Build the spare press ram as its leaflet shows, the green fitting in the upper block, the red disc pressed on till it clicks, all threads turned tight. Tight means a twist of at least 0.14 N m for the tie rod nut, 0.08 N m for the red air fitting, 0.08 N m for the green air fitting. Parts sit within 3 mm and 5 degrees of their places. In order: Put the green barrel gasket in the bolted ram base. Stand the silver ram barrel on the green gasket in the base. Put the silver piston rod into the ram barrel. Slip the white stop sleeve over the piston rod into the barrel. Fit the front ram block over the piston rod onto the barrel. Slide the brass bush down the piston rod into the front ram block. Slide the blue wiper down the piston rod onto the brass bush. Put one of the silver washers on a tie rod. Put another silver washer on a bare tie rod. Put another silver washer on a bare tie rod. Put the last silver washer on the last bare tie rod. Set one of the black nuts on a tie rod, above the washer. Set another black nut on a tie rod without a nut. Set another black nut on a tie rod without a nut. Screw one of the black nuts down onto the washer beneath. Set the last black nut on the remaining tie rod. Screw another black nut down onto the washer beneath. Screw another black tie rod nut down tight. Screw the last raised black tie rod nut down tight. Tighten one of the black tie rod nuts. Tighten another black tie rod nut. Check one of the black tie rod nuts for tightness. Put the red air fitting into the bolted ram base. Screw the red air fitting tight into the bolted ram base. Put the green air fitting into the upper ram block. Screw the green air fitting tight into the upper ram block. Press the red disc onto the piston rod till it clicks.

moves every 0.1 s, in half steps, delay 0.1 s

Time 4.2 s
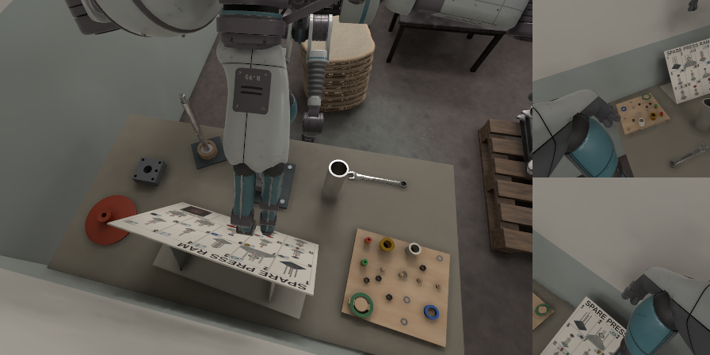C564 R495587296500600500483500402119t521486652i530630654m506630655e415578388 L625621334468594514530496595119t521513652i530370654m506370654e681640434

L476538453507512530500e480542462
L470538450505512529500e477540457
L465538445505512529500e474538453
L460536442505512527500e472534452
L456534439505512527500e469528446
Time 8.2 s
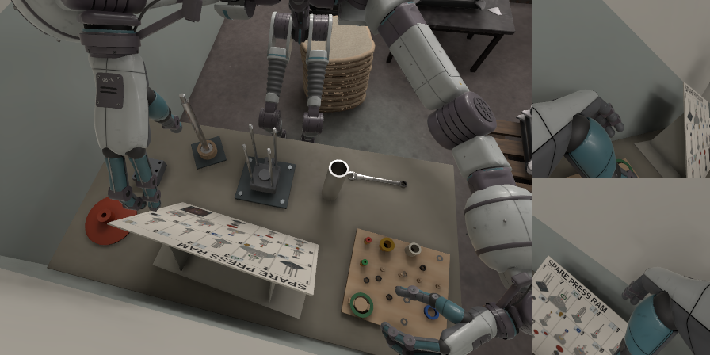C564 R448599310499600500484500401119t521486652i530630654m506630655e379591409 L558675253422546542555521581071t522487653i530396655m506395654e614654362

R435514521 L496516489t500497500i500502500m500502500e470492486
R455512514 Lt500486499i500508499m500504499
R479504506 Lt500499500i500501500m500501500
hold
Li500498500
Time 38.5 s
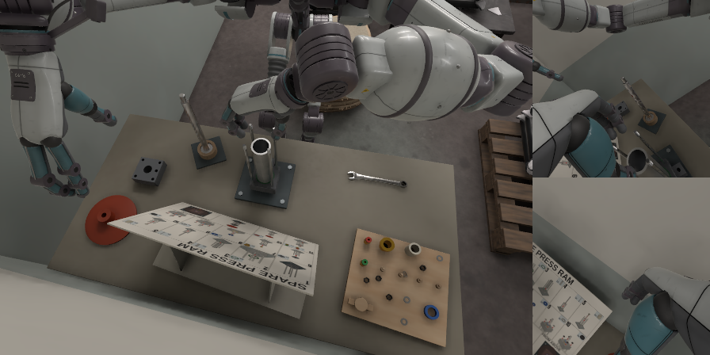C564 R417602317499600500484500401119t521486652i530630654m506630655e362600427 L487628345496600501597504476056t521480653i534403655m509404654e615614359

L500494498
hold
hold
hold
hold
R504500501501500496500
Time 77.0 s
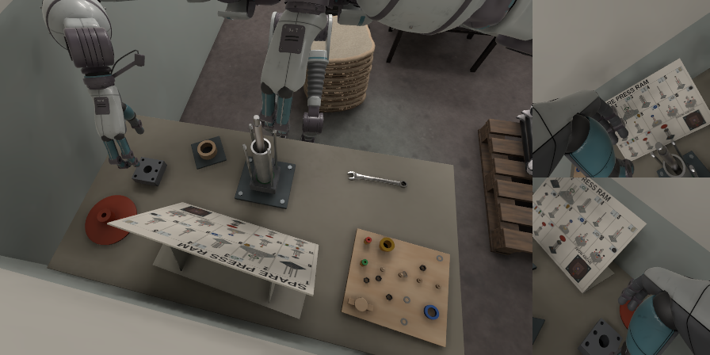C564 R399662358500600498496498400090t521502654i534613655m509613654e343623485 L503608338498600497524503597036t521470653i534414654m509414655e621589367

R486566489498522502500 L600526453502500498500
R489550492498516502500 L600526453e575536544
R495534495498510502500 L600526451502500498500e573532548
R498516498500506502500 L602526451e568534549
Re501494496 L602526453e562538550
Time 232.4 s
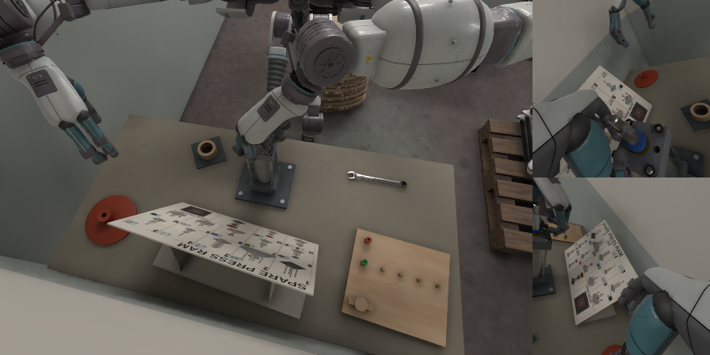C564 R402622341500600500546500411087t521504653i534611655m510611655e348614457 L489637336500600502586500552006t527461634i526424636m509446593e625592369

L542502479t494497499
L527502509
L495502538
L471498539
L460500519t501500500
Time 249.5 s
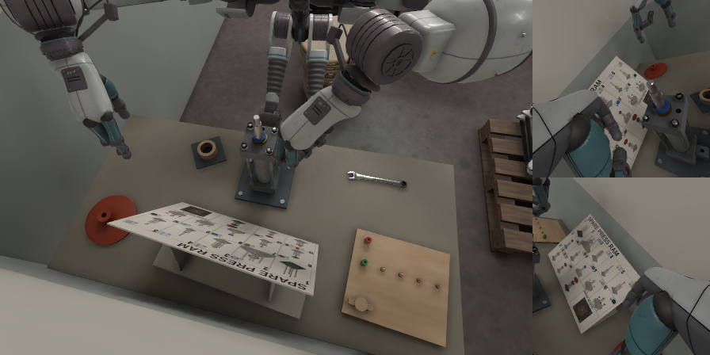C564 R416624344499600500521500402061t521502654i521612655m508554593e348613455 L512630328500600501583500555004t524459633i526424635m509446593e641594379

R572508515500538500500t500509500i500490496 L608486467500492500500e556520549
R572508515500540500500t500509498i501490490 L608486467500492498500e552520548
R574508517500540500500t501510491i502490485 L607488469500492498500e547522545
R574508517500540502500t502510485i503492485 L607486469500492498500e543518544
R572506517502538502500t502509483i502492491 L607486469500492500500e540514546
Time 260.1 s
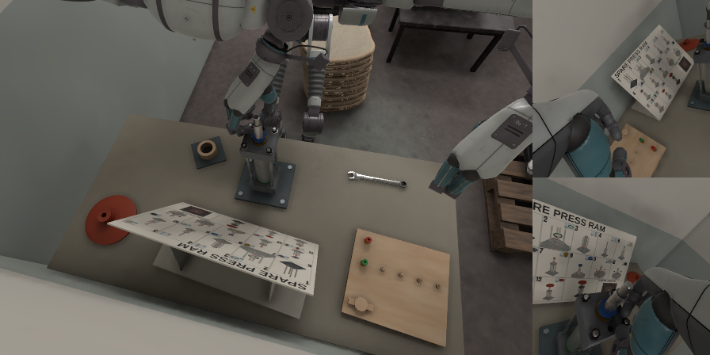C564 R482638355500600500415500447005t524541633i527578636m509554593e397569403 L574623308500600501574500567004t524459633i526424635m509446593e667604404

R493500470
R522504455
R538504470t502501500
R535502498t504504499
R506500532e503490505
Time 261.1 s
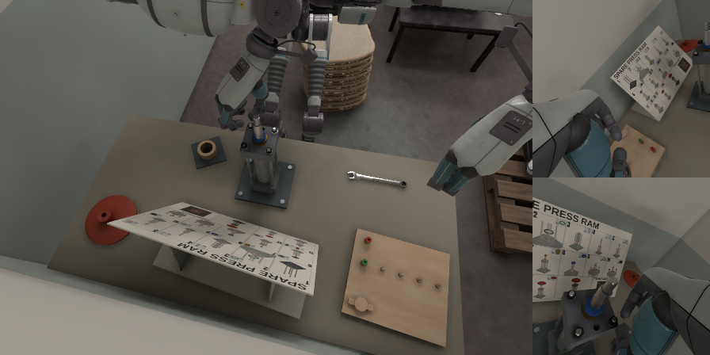C564 R478638357500600500415500447003t525541633i527576635m509554593e394570406 L573622310500600500574500567004t524459633i526424635m509446593e666604404

R538502470t502501500
R535502500
R506502532
R478498545e475492524
R460498529
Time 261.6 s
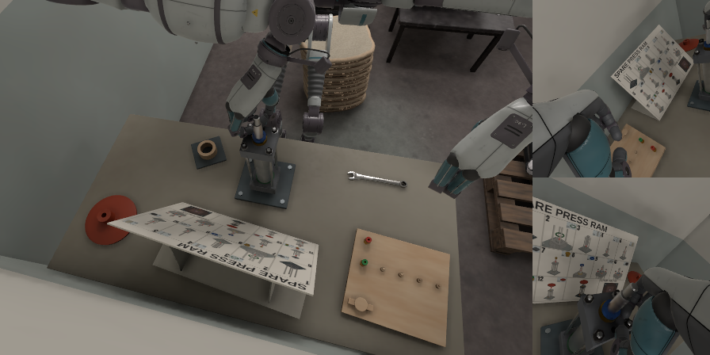C564 R484638354500600500415500447004t524540634i527577636m509554593e399570402 L574623309500600501574500567004t524459633i526424635m509446593e667604404

R465498502
R494500468
R522502455
R538502472
R535502500
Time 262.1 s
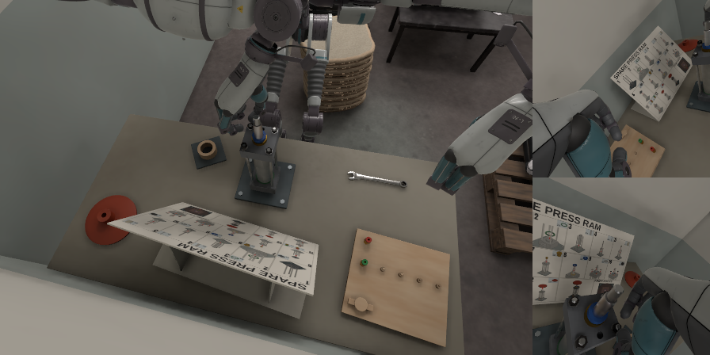C564 R480638353500600500415500447007t521537635i527576635m509554593e396571404 L573622310500600500574500567004t524459633i526424635m509446593e666604404

R506502532t501502499
R478498545e478492522
R462500530
R467498502
R494500468
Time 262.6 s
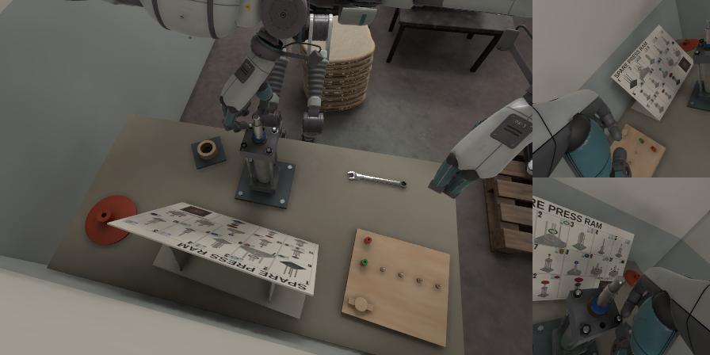C564 R480638357500600500415500447004t525541633i527576635m509554593e395569405 L574622309500600501574500567004t524459633i526424635m509446593e666604404

R521502453
R538502472t502500500
R535502498t506504499
R509500530
R478498545t500501500e480492523
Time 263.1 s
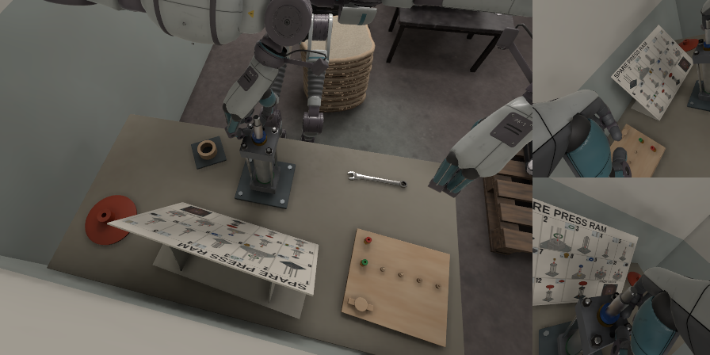C564 R484638352500600501415500447004t524540633i527576635m509554593e399570401 L574623309500600501574500567004t524459633i526424635m509446593e667604404

R460498531
R461498513
R488498475
R520502455
R540504471t501500500
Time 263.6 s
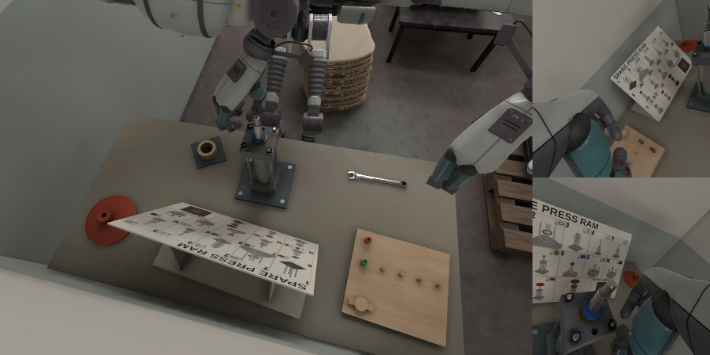C564 R478638356500600500415500447004t523541633i527576635m509554593e394571405 L573621310500600500574500567004t524459633i526424635m509446593e666604404

R540504495
R518504522t513500501
R485500540t503500500e482492519
R462498528e468494529
R465498504t498500500i500496499e474502520
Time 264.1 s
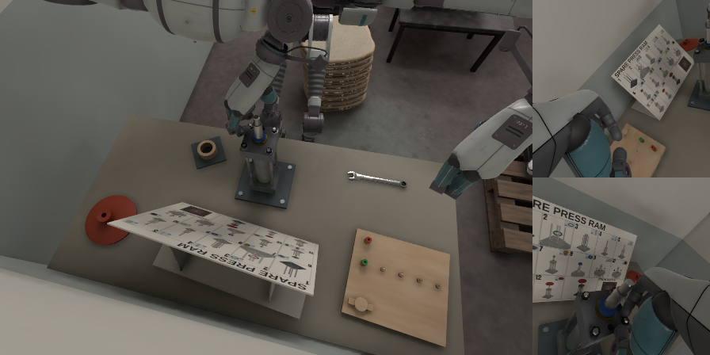C564 R482639356500600500415500447006t526541634i526579636m509554593e397570403 L575623308500600501574500567004t524459633i526424635m509446593e667604404

R491500470t499500500
R523502453
R538502470
R539502497t509501500
R516502523t510502500
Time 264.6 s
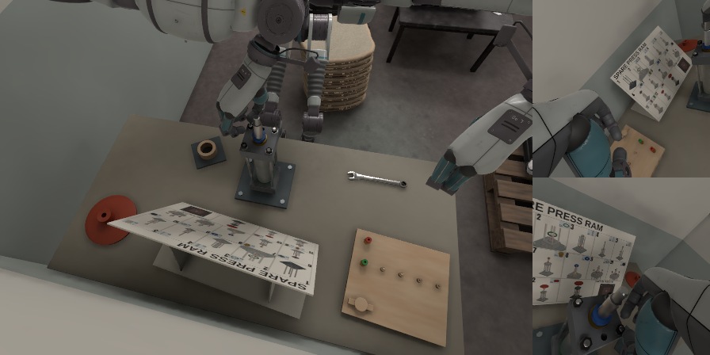C564 R481638353500600500415500447005t516539634i526575635m509554593e397571403 L573622310500600500574500567004t524459633i526424635m509446593e666604404

R486500542t502501500
R474498540
R477498537t499500500
hold
hold
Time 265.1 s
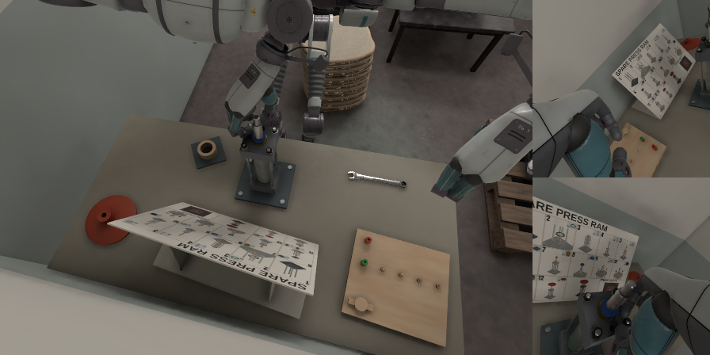C564 R484639354500600500416500446003t525541633i528575635m509554593e397570402 L575624307499600501574500568004t524459633i526424635m509446593e667604404

Ri498501501
Ri497500501
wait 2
Ri496501501
hold
R477498537500500500500i496501501
R477496526500480500500i496501501e469502523
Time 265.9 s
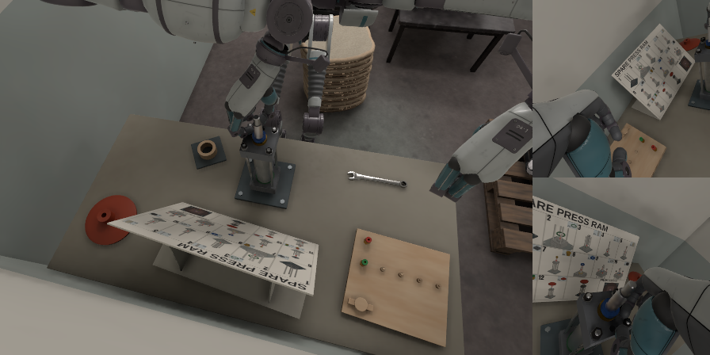C564 R484639354500600501416500446003t524541633i528575635m509554593e397570403 L575624308499600501574500567004t524459633i526424635m509446593e666604404

R477496516498458500500i495502501e451510534
R478494510498446500500e440520538
R478494508498448500500t500502500i498500502e440524538
R482496507498468498500t500505500i500496501
hold
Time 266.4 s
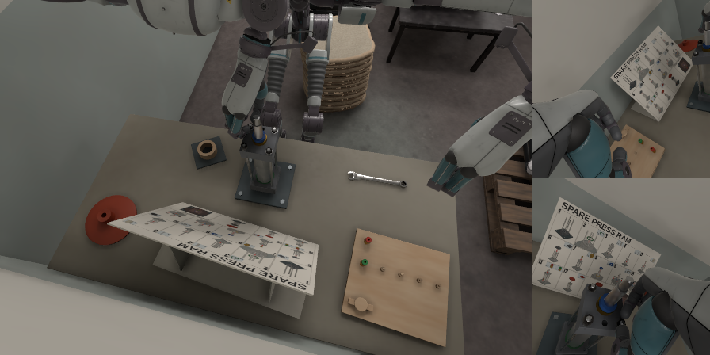C564 R480638355499600501443500418002t524542633i526575637m509554593e388573409 L573622310500600500574500567004t524459633i526424635m509446593e666604404

Rt500505500i501494499
Rt500499499i500499499
Rt502503498i501496498m500500498
R498502500500504500500t502504497i501495497m500500497
R500500502500516500500t501506498i501494498m500500497
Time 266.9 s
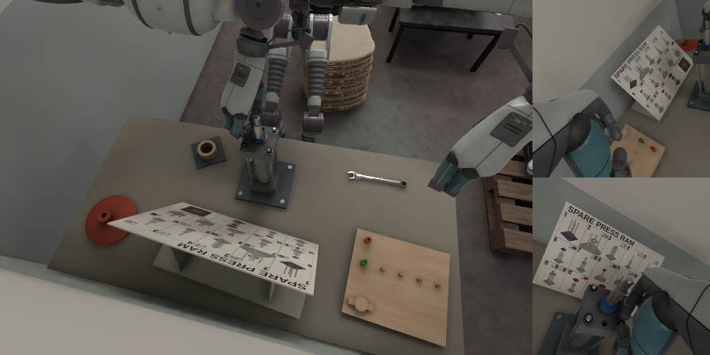C564 R481638354500600500444500417000t524543633i527571636m509554592e386575410 L574622309500600501574500567004t524459633i526424635m509446593e666604404

R502500500500528500500i501494497m500500497
R502500500500534502500t500507497i501493497m500500497
R502500502500536502500
R502502502500538500500t502508496i502492496m500500498e536484480
R502502502500538500500
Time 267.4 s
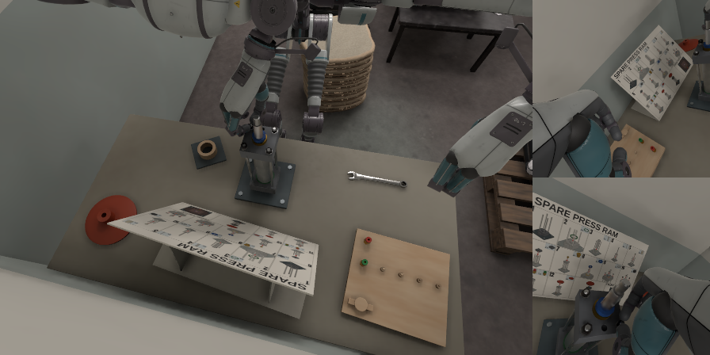C564 R481638354500600500425500434000t523544634i527571636m509554588e392573406 L574622309500600501574500567004t524459633i526424635m509446593e666604404

R502500500500538500500
R502500500502538502500t503510496i501490495m500500499
R502502500502538502500
R504502501500538500500t504511495i501489494m500500499e531484487
R504502501500536500500e533470496
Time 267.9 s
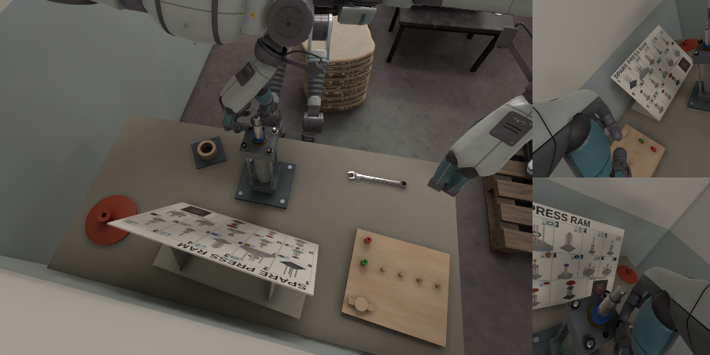C564 R481638355500600500407500463000t522544634i527571636m509554586e399570401 L574622309500600501574500567004t524459633i526424635m509446593e666604404

R504502501502536500500t504512494m500500499e538460501
R504502499502538500500t505513494i503488494m500500498
R504502499500538500500e530482493
R502502498500538500500t505513493i502487493e531476497
R503502496500534500500e536464504
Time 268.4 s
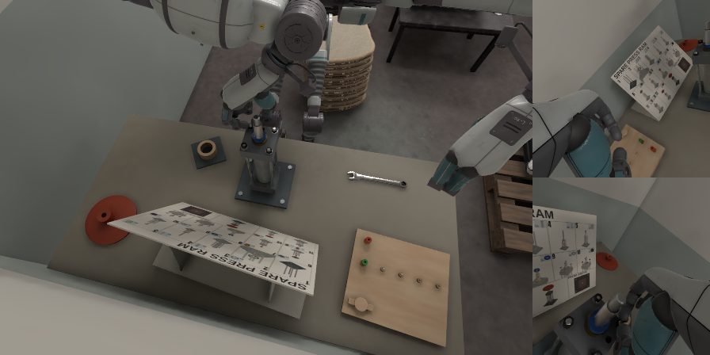C564 R481638355500600500400500496000t522544634i529571636m509554584e407563400 L574622309500600501574500567004t524459633i526424635m509446593e666604404

R503502496502522500500t505514492m500501499
hold
R503502496500502500500t506515492i503486492
hold
Rt506516491i503485491m500500499
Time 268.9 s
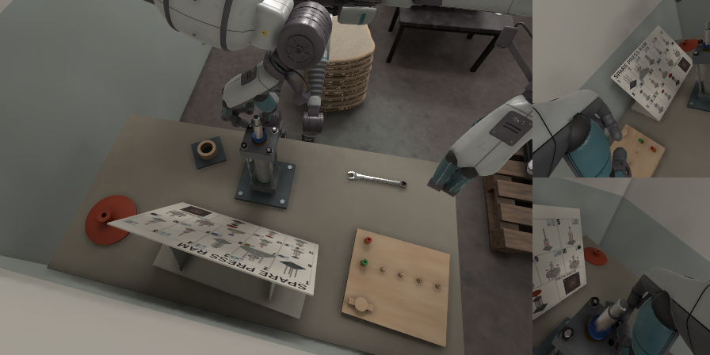C564 R481638355500600500400500509000t522544634i527571636m509555583e411559401 L574622309500600501574500567004t524459633i526424635m509446593e666604404

hold
Rt506517490i503484491m500500499
hold
Rt506518489i503483490m500500499
R501502494
Rt505519489i502482489m500500499
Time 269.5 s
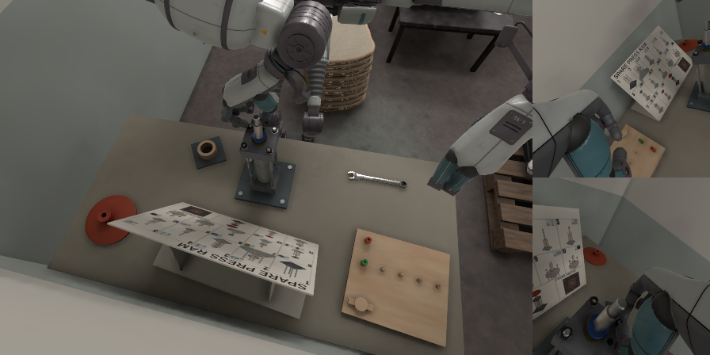C564 R481638355500600500400500509000t523544634i529571636m509555581e411559401 L574622310500600500574500567004t524459633i526424635m509446593e666604404

R500502498
Rt506520488i503481488m500500499
hold
Rt506522487i504480488m500501498
R500500500
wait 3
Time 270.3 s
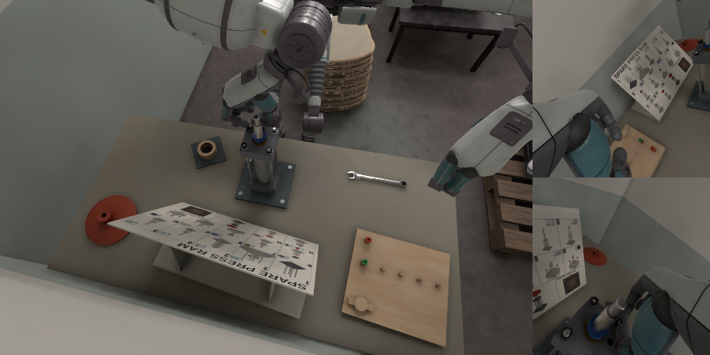C564 R481638355500600500400500509000t523544634i528570636m509556579e411559401 L574622309500600501574500567004t524459633i526424635m509446593e666604404

Rt506521487i503481488
R500502498t503511495i501490495
R501502496t499500500i500499500
R501502494t500499500i500501500
hold
Rt501498500i500502500
Rt500498500i500502500
Rt500495500i499506500m500500501
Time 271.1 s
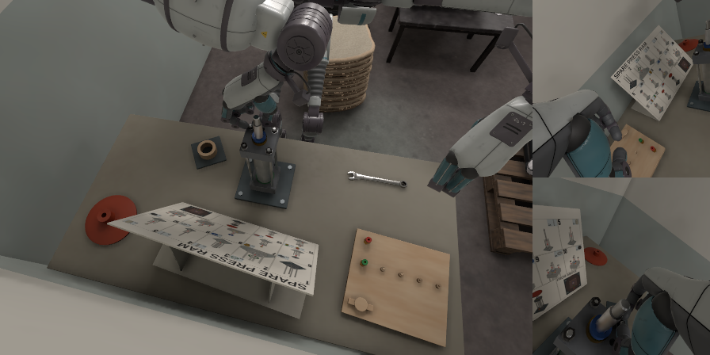C564 R481638355500600500400500509001t523543634i528572636m509556579e411559401 L574622309500600501574500567004t524459633i526424635m509446593e666604404

Rt500497499i499504499m500499506
Rt501499499m500498509
Rm500498509
Ri500499500m499500507
Rm499500505
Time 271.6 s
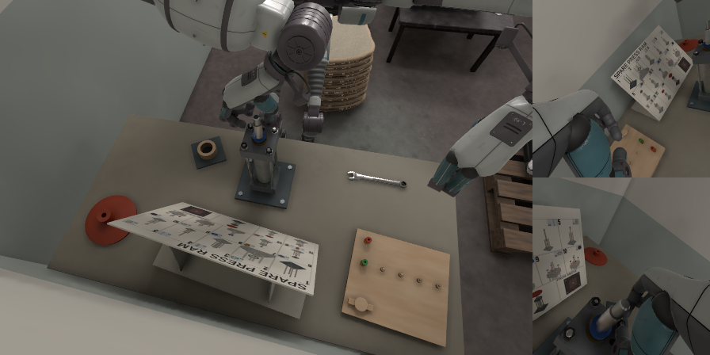C564 R481638355500600500400500509005t524540633i527576635m509554589e411559401 L574622309500600501574500567004t524459633i526424635m509446593e666604404

hold
hold
R500500500500478500500
R498500500500454500500
R498500502500442500500
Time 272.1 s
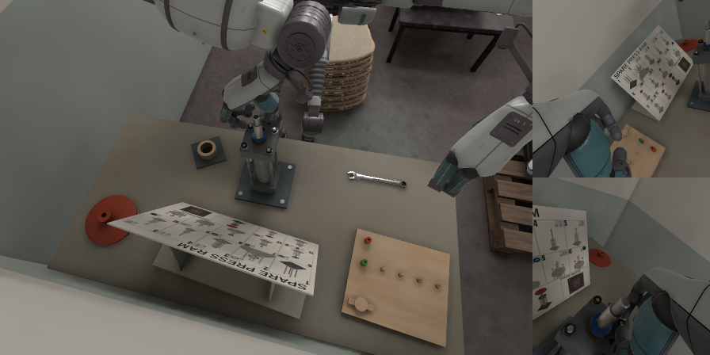C564 R482638355500600500400500499004t524540633i527576636m508554592e411559401 L574622309500600501574500567004t524459633i526424635m509446593e666604404

R496500499500442500500e464506520
R498500500500442500500
R498500498500442500500
R498500498498442500500e450514528
R496500497498444498500
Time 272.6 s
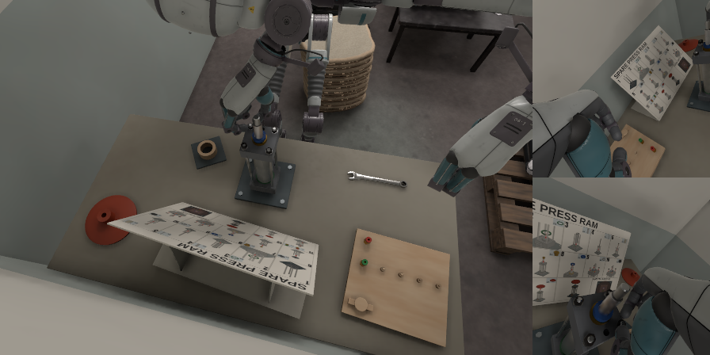C564 R481638354499600501414500448004t524540633i527576636m508554592e401562406 L574622309500600501574500567004t524459633i526424635m509446593e666604404

R498500500498444498500
R498500500500446498500t500502500i500498500e436554517
R498500500498466500500t500505500i500495500
R496502497498488498500i500495500
R502500498500498498500t500504500i501495500
